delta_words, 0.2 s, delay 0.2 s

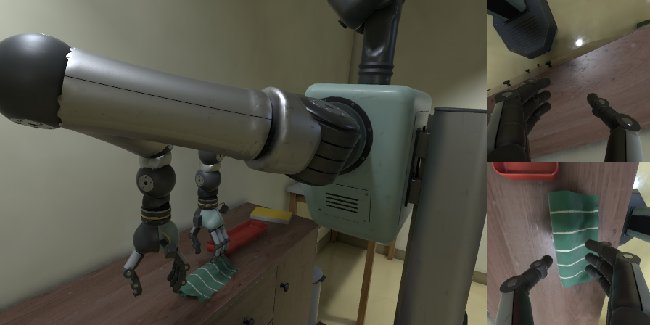R -87 477 906, 2 100 -1, 87 -2 -49, 52, tips 0 -35 145, 23 34 147, 0 35 147, -23 35 147. L -165 405 616, 0 100 0, -88 0 -47, 57, tips 0 38 145, 23 -37 146, 0 -37 147, -23 -37 147. Base. Camera 1359, 1 21 98, 100 -5 0

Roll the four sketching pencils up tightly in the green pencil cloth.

R left 2 down 10 near 2 ccw 1 open 5t500496500i500502500m500502500r500502500 L right 0 open 1t500500500i500500500m500500500r500500500 B500500500
